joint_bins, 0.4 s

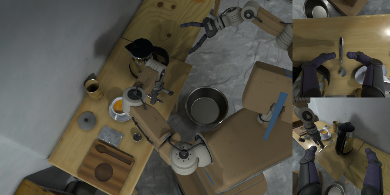R joints 71 21 -59 62 -52 17 138, 557 -19 269, 22 88 -42, 97 -24 0, 126, tips 0 -74 146, 0 74 147. L joints 85 18 -107 75 -70 -2 96, 433 202 55, 0 0 -100, -62 78 0, 25, tips 0 21 130, 0 -20 131. Torso joints 480. Base. Camera -113 408 1513, 36 -10 -93, -42 -90 -7

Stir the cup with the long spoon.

128 128 128 127 128 128 127 255 128 128 128 128 128 128 117 121 115 112 146 128 121 50 128 128 128 128 128 128 129 128 128 128
